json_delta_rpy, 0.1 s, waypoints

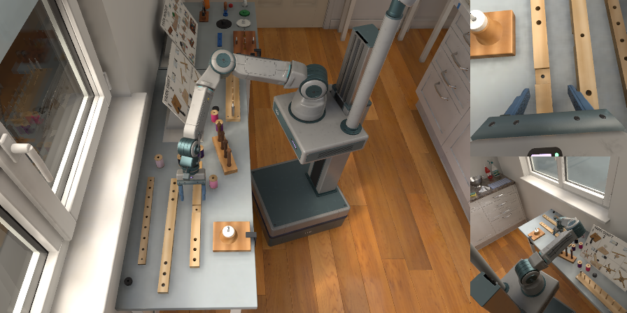R 638 216 803, 11 43 -90, 97 -26 -1, 77. Base. Camera 701 989 2065, -18 -58 -79, -96 29 0

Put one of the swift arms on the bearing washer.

{"arm": {"position": {"x": 2.5, "y": 1.3, "z": -26.0}, "rotation": {"roll": 0.0, "pitch": -0.1, "yaw": -0.2}}, "base": {"forward": 0.1, "left": 0.0, "turn_left": 0.0}}
